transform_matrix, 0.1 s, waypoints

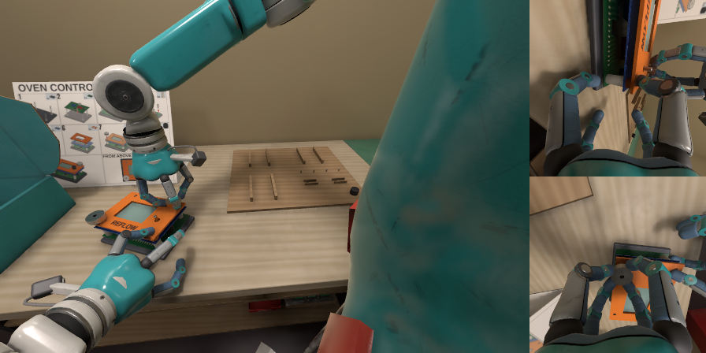R 455 -190 76, -1 -1 -100, 32 95 -2, 20, tips 0 -15 121, 24 0 123, 0 19 122, -11 0 120. L 386 -116 42, 45 -77 -46, 76 6 65, 66, tips 0 39 123, 40 0 123, 0 -40 123, -40 0 123. Base. Head -55 36. Camera 126 -72 343, 46 -66 -59, -82 -57 0
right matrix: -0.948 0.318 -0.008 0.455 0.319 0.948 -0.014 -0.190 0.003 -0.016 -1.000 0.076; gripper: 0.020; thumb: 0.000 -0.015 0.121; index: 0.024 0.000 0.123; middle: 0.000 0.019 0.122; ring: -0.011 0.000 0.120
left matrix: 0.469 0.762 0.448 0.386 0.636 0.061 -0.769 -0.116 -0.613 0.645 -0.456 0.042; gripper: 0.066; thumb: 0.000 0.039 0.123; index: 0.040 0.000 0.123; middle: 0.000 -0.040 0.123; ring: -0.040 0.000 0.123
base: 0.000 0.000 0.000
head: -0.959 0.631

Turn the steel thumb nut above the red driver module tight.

right matrix: -0.947 0.321 -0.005 0.454 0.321 0.947 -0.004 -0.187 0.003 -0.006 -1.000 0.076; gripper: 0.028; thumb: 0.000 -0.018 0.121; index: 0.028 0.000 0.123; middle: 0.000 0.024 0.123; ring: -0.016 0.000 0.120
left matrix: 0.448 0.780 0.438 0.385 0.648 0.055 -0.760 -0.114 -0.617 0.624 -0.480 0.033; gripper: 0.052; thumb: 0.000 0.022 0.120
head: -0.953 0.629
